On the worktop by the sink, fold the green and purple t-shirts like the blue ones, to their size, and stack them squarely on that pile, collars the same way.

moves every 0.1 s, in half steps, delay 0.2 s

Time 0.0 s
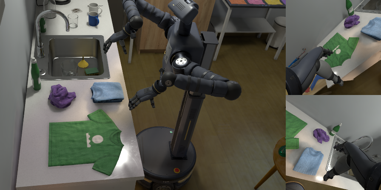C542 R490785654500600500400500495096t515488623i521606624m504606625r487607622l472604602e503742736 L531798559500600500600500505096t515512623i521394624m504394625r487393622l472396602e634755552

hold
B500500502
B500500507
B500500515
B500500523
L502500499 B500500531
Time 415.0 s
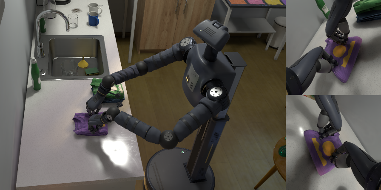C542 R468855590500600500432499427000t514546623i522552626m505550624r487547622l472549609e531824670 L473855564500600500589500454000t514451622i524456624m504450625r487453622l473451609e563807512

hold
R500506500
L497504499
R503506501 L502504499
R510506502 L510504502
R520508504 L517504503
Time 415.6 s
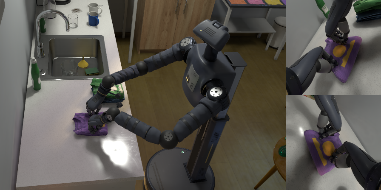C542 R468856590499600500432499427000t514546623i522552626m505550624r487547622l472549609e531824670 L473855564500600500589500454000t514451622i524456624m504450625r487453622l473451609e563807512

R528506507 L526504503
R535506508 L534506506
R540508509 L541506507
R545506509 L546504507
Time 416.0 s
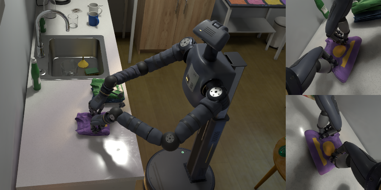C542 R473856590499600499432499427000t515547623i522552626m505550624r487547622l472549609e533825672 L477855564500600501589501454000t514451622i524456624m504450625r487453622l473451609e565808510

R546506509 L546506509
R546508509 L546506507
R546508509 L546506507
R547508510 L546506509
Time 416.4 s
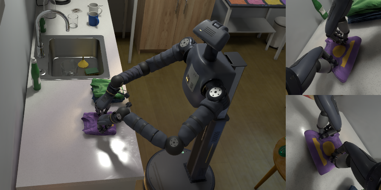C542 R482856592499600499432499427000t515547623i522552626m505550624r487547622l472549609e536829677 L486856566499600501589501454000t514451622i524456624m504450625r487453622l473451609e571809506

R546508511 L546506509
R545506509 L546506507
R546508509 L546506507
R546508509 L546504509
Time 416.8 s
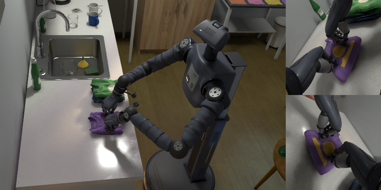C542 R491856594499600499432499427000t515547623i522552626m505550624r487547622l472549609e539832681 L496856568499600500589501454000t514451622i524456624m504450625r487453622l473451609e576811502

R547506510 L546504509
R547506510 L546506509
R546508509 L546506507
R546506509 L546504507
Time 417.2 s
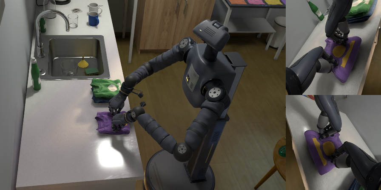C542 R501856595499600499432499427000t515547623i522552626m505550624r487547622l472549609e543835684 L506856569499600500589501454000t514451622i524456624m504450625r487453622l473451609e581812499

R546506509 L546504507
R543506510 L544506508
R537506508 L538506506
R530506507 L531504505
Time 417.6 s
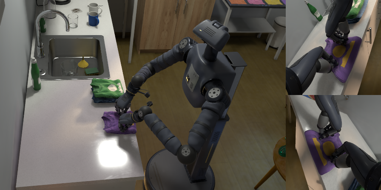C542 R510856597499600499432499427000t515547623i522552626m505550624r487547622l472549609e546837687 L515856571499600500589501454000t514451622i524456624m504450625r487453622l473451609e585813496

R522506505 L524506504
R515506504 L514506502
hold
hold
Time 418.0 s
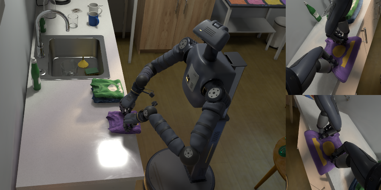C542 R516856598499600499432499427000t515547623i522552626m505550624r487547622l472549609e549838689 L520856572499600500589501454000t514451622i524456624m504450625r487453622l473451609e589813495

hold
hold
R504492503500500500500 L505490497501500502500
R506476504497502504500 L508476498502498504500
R510466506495502507500 L512466497504496507500
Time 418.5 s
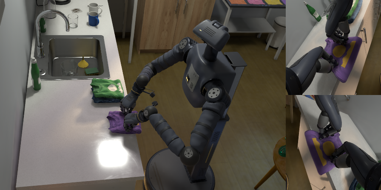C542 R516856598499600499432499427000t515547623i522552626m505550624r487547622l472549609e549839689 L521856572499600501589501454000t514451622i524456624m504450625r487453622l473451609e589813494

R513464509491504509500m500496498 L516464497506496513500
R519472511486504513500t502511495i498490496m500498499r500503500l500502501 L522472496509496518500t503491496i496504498m501503498r500498500l499498500
R526484512484506517500t501500499i499498498m500503500r500506500l499505501 L530482497511496522500t502501500i497497500m500499499r500494500l499495500
R530492512482506518500t501488502i500507500m500510501r500512500l500511501 L535490499511494523500t501514503i498487502m500491501r500490500l499490500
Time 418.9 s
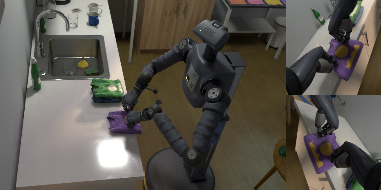C542 R519849599494600494430491429000t515547623i522552626m504550624r487547622l472549609e550838690 L524849571492600504590509457000t514451622i524455624m504450625r487453622l473451609e592812492

R535494512481504520500t500492502i500503500m500506501r500507500l500506500 L535494499513494527500t502509502i499492501m500496500r500494500l500495500
R535494512479504521500t500486501i500510500m500511501r500511500l500511500 L535496499511494528500t503517503i500486502m500490501r500489500l500492500
R533496513477506522500t500495500i500503499m500503500r500504500l501504499 L536496500511494528500t502506501i499494500m500498500r500496500l501496500
R530498512478506524500t500489500i500510500m500510500r500510500l501511499 L532498502511496528500t500511500i500488500m500491500r500490500l500491500
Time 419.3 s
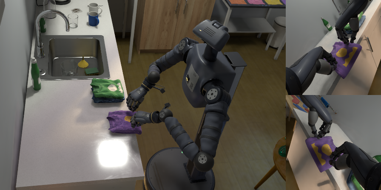C542 R524847601481597483430475433003t515539624i521557626m504557625r487557622l472558610e559842698 L529847571476597511588526461000t513459623i522448625m504444625r487445622l472443609e605813488

R528502511480504523500t500497500i500503500m500502500r500503500l501503500 L529502499512496530500t500502500i500497499m500498500r500498500l500496500
R522504509480504523500t500490500i500510500m500510500r500510500l500510500 L526504498512494530500t500510500i500490500m500490500r500491500l501491500
R520506508478506524500t500497500i500502500m500502500r500503500l500503500 L521504498510494531500t500503500i500497500m500497500r500497500l500496500
R518510509477506527500t500490500i500510500m500510500r500510500l500510500 L519508498511494532500t500511500i500490500m500490500r500489500l500489500e570524521
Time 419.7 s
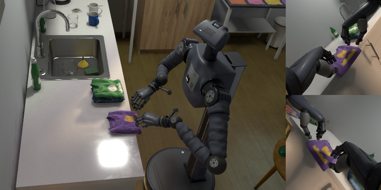C542 R530846603463587467435451442022t515529624i521565626m504565625r487566622l472567609e574844707 L536846571454587519581550469018t515470624i521436625m504436625r487436622l472435609e621816487

R518514509478506528500t500497500i500502500m500502500r500502500l500503500e598500519 L519514498511494532500t500503500i500498500m500498500r500497500l500497500
R517516507480506528500t500490500i500510500m500510500r500509500l500509500 L518518500510494533500t500510500i500491500m500491500r500491500l500490500
R513516505481506525500t500491500i500508500m500508500r500508500l500507500 L514518502509494531500t500510500i500490500m500490500r500491500l500491500e596558573
R510516506483506524500t500494500i500505500m500505500r500505500l500505500 L514520497507494528500t500505500i500494500m500494500r500495500l500495499e594554583
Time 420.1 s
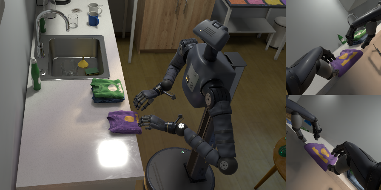C542 R534847605446572456444430455037t515521624i521573625m504573625r487573622l472576609e593845713 L539847571434572523568570477034t515478624i521429625m504428625r487427622l472426610e637821491

R510518506484506521500t500492500i500507500m500507500r500508500l501504500 L513522496505494524500t500509500i500491500m500492500r500492500l501494500
R510524506487506520500l501503500 L510522497506494522500i500494500
R508524503489504519500r500504500l500505500 L508520498507496523500t500505500i500496500l500495500e499508507
R507522501485504520500t501495500i500505500m500505500r500504499l500507499e458498523 L507522501508496525500t500505500i500495500m500495500r501495500l500495499
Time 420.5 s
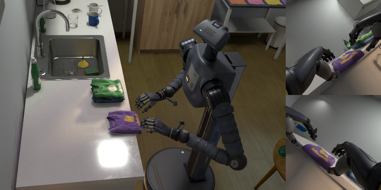C542 R535850606434558451454418466053t514513624i521581626m504581625r487581622l472583610e617845708 L542850571422558523555581483052t515486624i521420626m504420625r487420622l472418609e655831506

R506522504484504521500t501495500i500506500m500506500r500505500l500507499e448500521 L508524503508496525500t501505500i500494500m500494500r501494500l500494498
R508522503485504519500 L508522503506496522500t501505500
R502518499489502514500 L503520501503498514500t500503500
R487514491t500499500 L484516503502500508500
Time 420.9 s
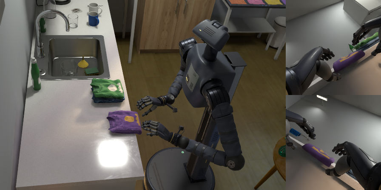C542 R537855606425543449465410475068t515506625i521588626m504588626r487588622l472591608e613845710 L543855571412542523541591490067t515494625i521412626m504412625r488412622l473410609e653833507

R467512483499500503500t500502500m500499500r501499500l499501500 L463512507t500498500m500501500r500501500l500501501
R452508474t500507500i500497500m500498500 L446508508t500491500i500503500m500502500l500501501
R449504474t500504500i500496500m500495500r500496500l500497501 L444504507t500496500i500504500m500505500r500504500l500504501
R460502477i500496500 L454502507t500498500i500504500
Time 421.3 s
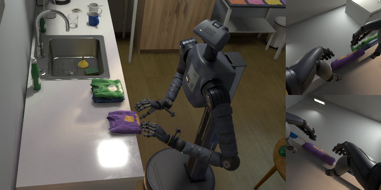C542 R533858604422535448471406480071t515505625i521590626m504590625r488590622l472591609e607847708 L539858572409535523534594491071t515496625i521410626m504410625r488410622l473408608e648837509

R477500485t500504500m500499500 L472500507t500495500m500502500
R490500494t499500500m500499500l500500499 Lt500501500
R497498499t500499500i500499500l500500499 L498498501t500501500
hold
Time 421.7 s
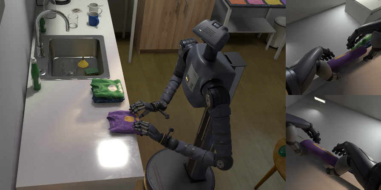C542 R525859599422535448471406480062t515510625i521586626m504586625r487587622l473588610e602851702 L530859573409535523534594491060t515489625i521414626m504414625r488413622l473412609e642841512

Rt500499500
R500498500t500506500i500494500m500493500r500494500l500492501 L500498500500498500500t500494500i500506500m500507500r500506500l500508500
R500492500498500501500t500511500i500489500m500488500r500489500l500486501 L500494500501498502500t500489500i500511500m500512500r500511500l500513500
R500490500t500511500i500489500m500488500r500488500l500487500 L500492500t500489500i500511500m500512500r500511500l500512500
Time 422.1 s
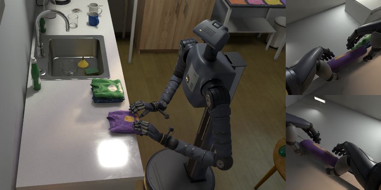C542 R525859599422535448471406480062t515508625i521585626m504585626r487586622l473588609e602851702 L530859573409535523534594491062t515491625i521414626m504414625r488413622l473412609e641841512

Rt500510500i500488500m500488500r500487499l500490500 Lt500490500i500512500m500512500r500512499l500510500
R500498500t500509500i500494500m500494500r500494499l500496500 L499498498t500491500i500506500m500506500r499506499l500505500
Rt500503500i500495500m500496500r500495500l500497500 Lt500497500i500506500m500505500r500505500l500504500
Rt500504500 Li500501500m500501500r500504500
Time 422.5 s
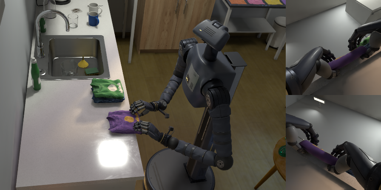C542 R525857599422534447472406481035t515521625i521571626m504570626r487571622l472572609e602851702 L530857573409534523533594492034t515479625i521429626m504430626r488428622l473428609e642841513

Rt500506498i500494499m500496499r500492500l500493500 Lt500493498i500506499m500504499r500509500l500507500
Rt501515496i499490498m500494498r500492500l500493500 Lt501484496i499509498m500506499
Rt501515496i499490498m500494499l500494500 Lt501482495i499510497m501506498l500505500
Rt500506499i500496499m500497500r500497500l500497500 Lt501491498i500506499r500503500l500503500
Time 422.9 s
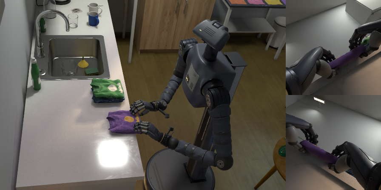C542 R525857599422534447472406481026t515526624i521567626m504567625r487567622l472569609e602851702 L530857573409534523533594492027t515475624i521432625m504433625r488434622l473432609e642841513

Rt500499501r500497500l500497500 Lt500500501i500502500m500502500r500503500l500503500
Rt500496501m500499500r500497500l500497500 Lt500504502i500501501m500500501
Rt500500501i500498500m500498500r500497500l500497500 Lt500498500i500503500m500502501r500503500l500503500
Rt500507498i500496499m500497499 Lt501491497i500507498m500504499r500503500l500503500
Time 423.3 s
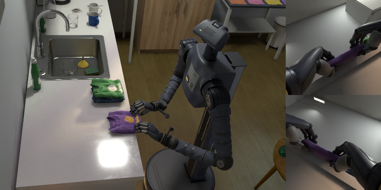C542 R525857599422534447472406481010t516536622i521560624m504562625r487559622l472561609e602851702 L530857573409534523533594492010t516464622i521439624m504438624r487440621l472438609e642841513

Rt501512496i500493498m500496499 Lt501485495i500510497m500506498r500503500l500503500
Rt501515494i499491497m500495498r500498500l500498500 Lt501485494i500510496m500506498r500503500
Rt501514495m500495499 Lt501485495i499510497l500502500
Ri499491497 Li499511497
